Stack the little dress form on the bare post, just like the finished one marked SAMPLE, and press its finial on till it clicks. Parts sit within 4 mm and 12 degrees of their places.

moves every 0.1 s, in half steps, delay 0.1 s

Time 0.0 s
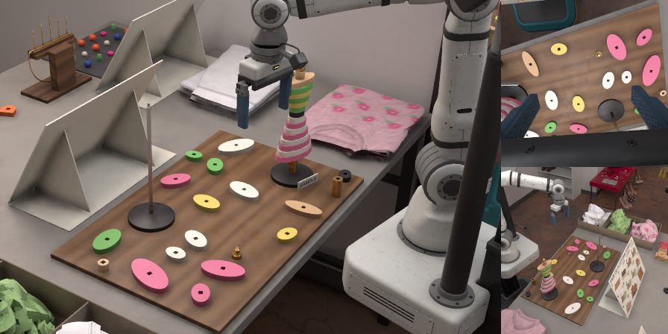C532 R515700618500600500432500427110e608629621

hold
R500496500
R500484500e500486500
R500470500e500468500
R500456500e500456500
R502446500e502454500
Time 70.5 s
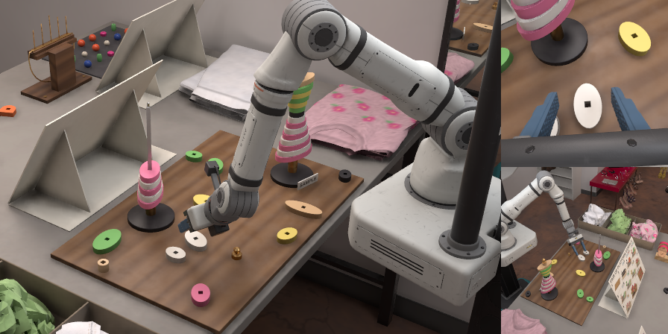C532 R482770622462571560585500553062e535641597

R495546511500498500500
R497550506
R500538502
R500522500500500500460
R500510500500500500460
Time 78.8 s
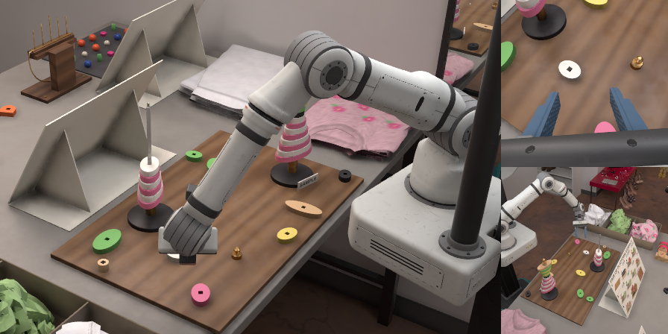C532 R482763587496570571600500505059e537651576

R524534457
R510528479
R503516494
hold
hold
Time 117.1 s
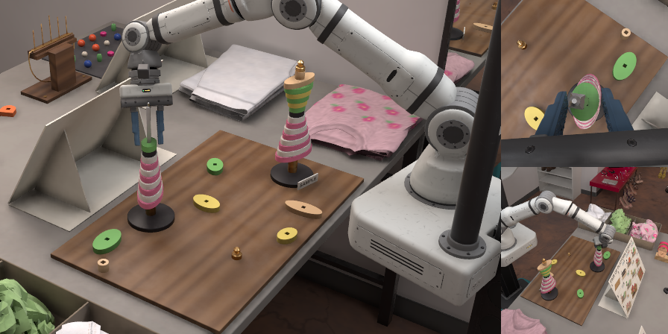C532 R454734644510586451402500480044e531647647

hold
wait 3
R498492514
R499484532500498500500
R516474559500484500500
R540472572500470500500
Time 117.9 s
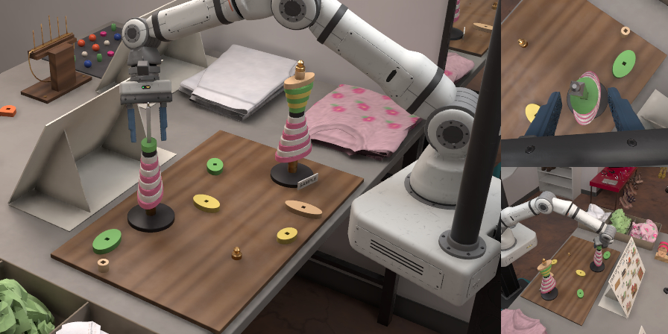C532 R454732646510586451402500480055e531648648

R565480563500456500500
R583496543500446500500
R589510519500440500500
R585520503502440500503
R579530485502440498500
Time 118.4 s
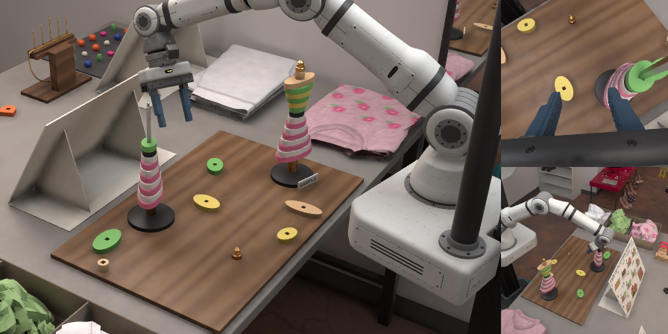C532 R470729660527586458417499444055e535644652

R575540472502440498500
R573546464500440500500
R570546460500440500500
R568546460502440500500
R568544460502440500500
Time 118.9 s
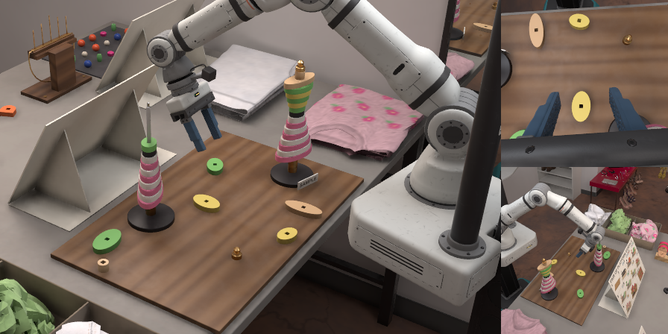C532 R489739653545587478456499410058e538636644

R570544462500440500500
R571542464500442498500
R569544464502442498500
R569544464502442500500
R568544462500442500500
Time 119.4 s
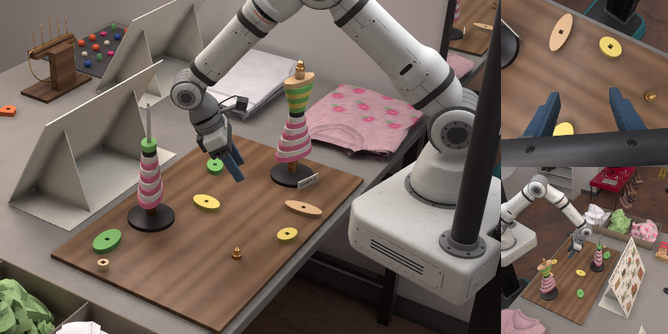C532 R507751644550586504508500400058e540631632

R568544462500442500500
R566544463500440500500
R566544463500442500500
R561544465500448500500
R551542470500456500500
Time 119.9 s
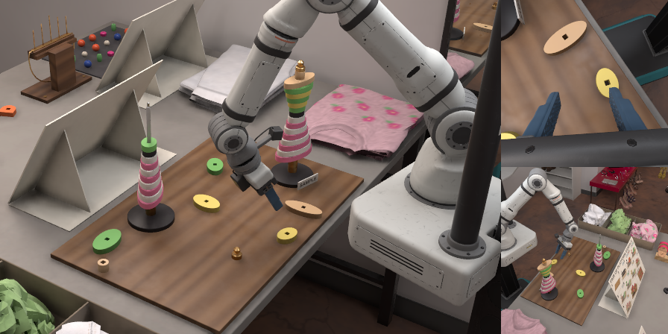C532 R525762635541586529557500418058e542627619

R534538480500470500500
R519530490500484500500
R508518497
R502506498498498500500
hold
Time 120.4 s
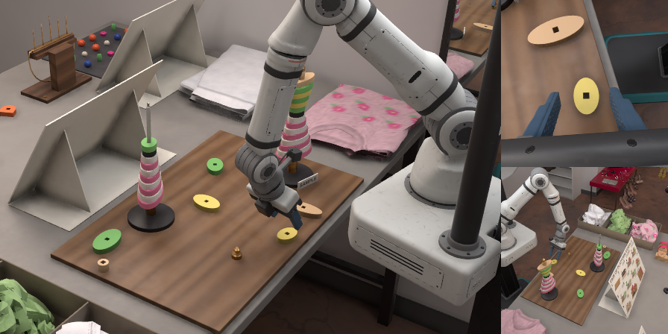C532 R533771630533586538575500433058e540630612

hold
R505512506500504500500
R509528507500508500500
R509542507500508500500
R504546504
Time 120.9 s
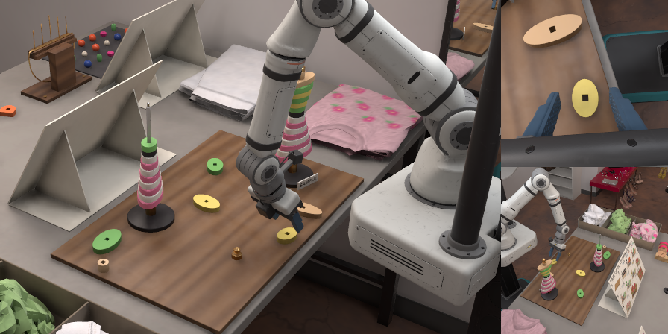C532 R534774631534587536573500432058e538632612

R502536502
R500522500500500500460
R500510500500500500460
R500506500500500500460
R500504500500500502460
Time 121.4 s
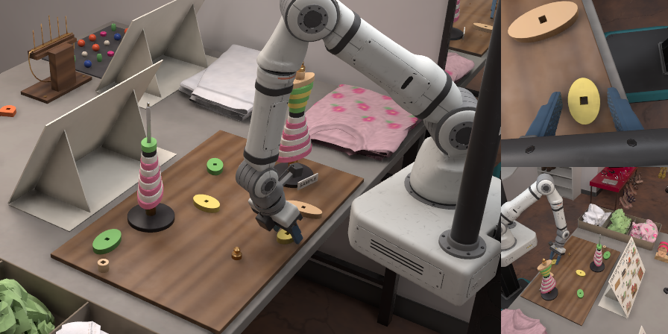C532 R534781631535587536572500430049e533639612

R500502500500500502460
R500500500
hold
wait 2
R500486500
R496468500
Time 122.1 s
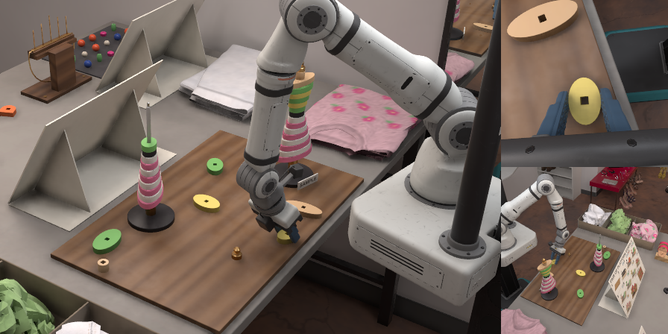C532 R534782631534587536572500430037e533639612

R484440504500496500500
R466420506500490498500
R447412510500482498500
R433414511502478500500
R425418512502476500500
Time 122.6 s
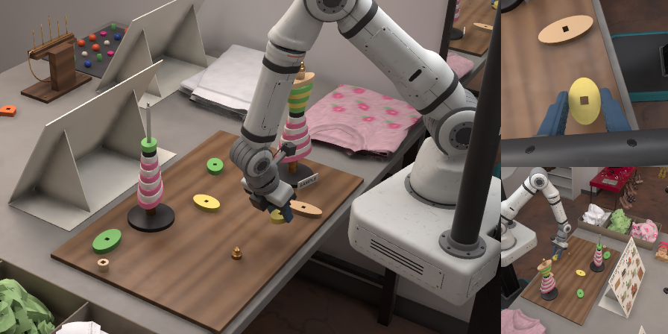C532 R528766632532587538576500435037e542628614

R423418512502476500500
R423418514500476500500
R423418514500476500500
R425418512500476500500
R425416512502476500500
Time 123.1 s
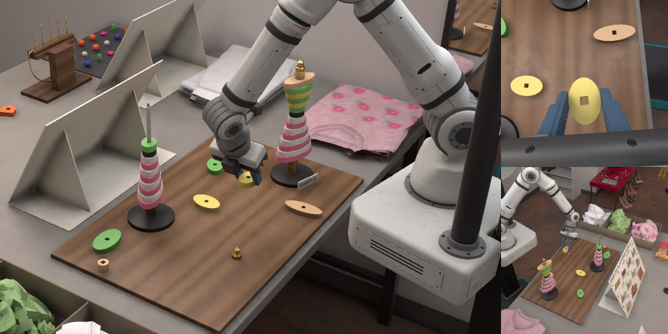C532 R508745636524587544588500453037e551620615

R425416512502476500500
R425416512502476500500
R425418512500474500500
R425418514500474502500
R425418514500476502500
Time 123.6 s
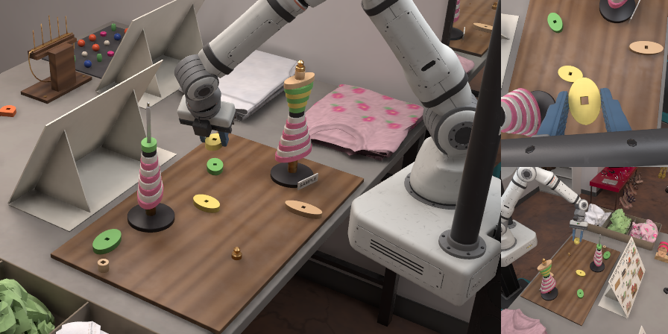C532 R489724638514587548596499473037e555617616

R427418512502478500500
R433426511502478500500
R441436510500480500500
R458454507500486502500
R474472503500492502500
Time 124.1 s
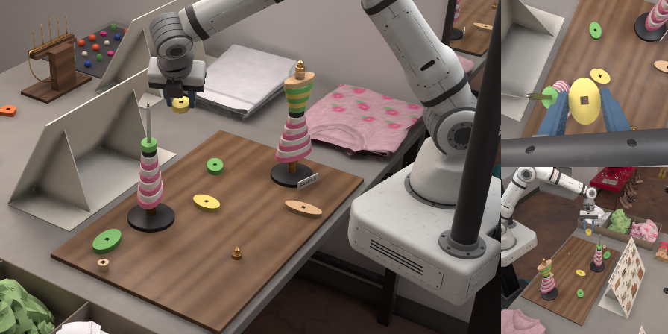C532 R471705642504587550600500493037e555617618

R488488501
R496494500
hold
hold
R479502506
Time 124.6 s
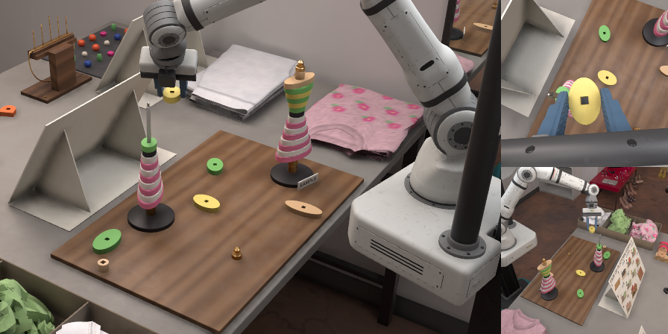C532 R467701642501587550600500496037e554617618

R457506513500498500500
R445510516
R449512516
R463512512
R473514509500498500500
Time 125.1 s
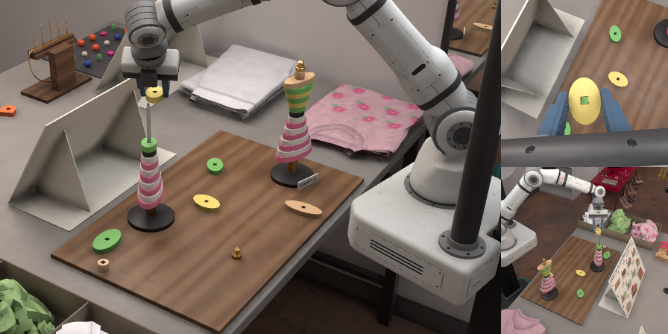C532 R456703645501587550600500497037e545625619

R484516504
R496516500
R502518500
R502520500
R500528500
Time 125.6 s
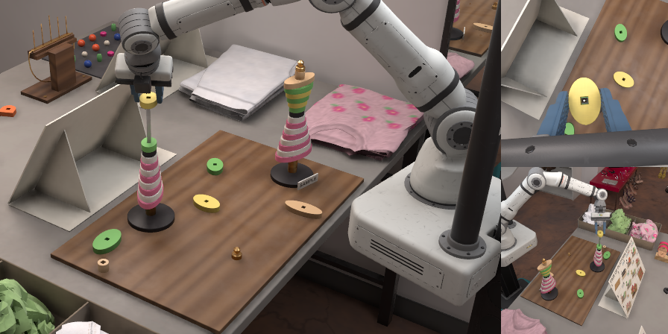C532 R454707646501587550600500498037e543627619

R498534500
R500546500
R500560500
R500570500
R500570498
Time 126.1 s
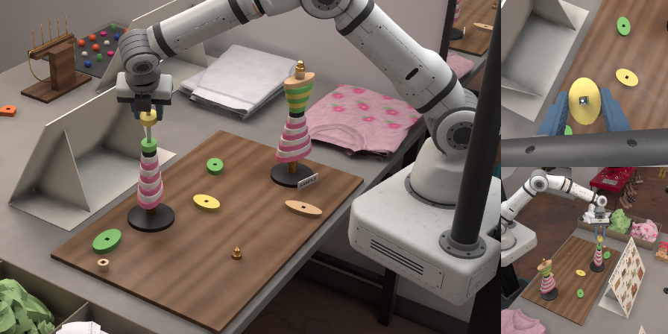C532 R454719646501587550600500498037e540630619

R500554498
R500534500
R500518500
R500510500500500500521
R500504500
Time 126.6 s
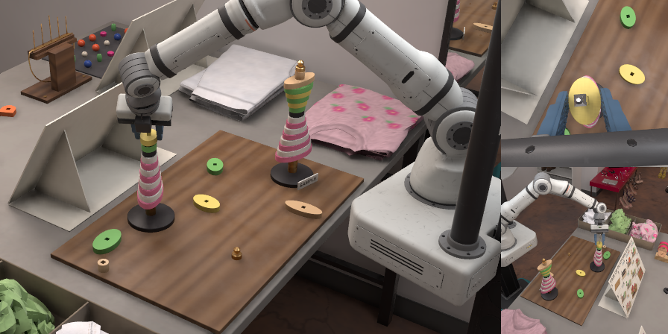C532 R454730646501587550600500498037e536634619

hold
hold
hold
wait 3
R500494486
R505486469
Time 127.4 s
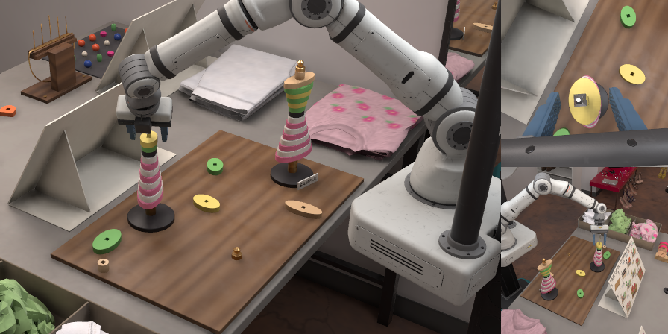C532 R454730646501587550600500498058e536634619

R523472451500496500500
R549466448500492500500
R577474469500486500500
R595492504500486500500
R589518543500488500500
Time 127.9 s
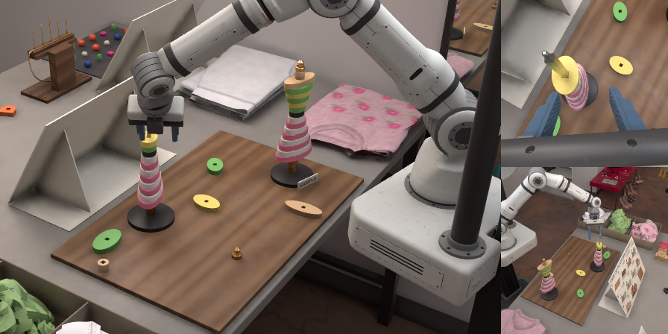C532 R463724636498587550600500503058e544626615

R570538569500494500504
R546554586
R530560591
R522562594
R520562594
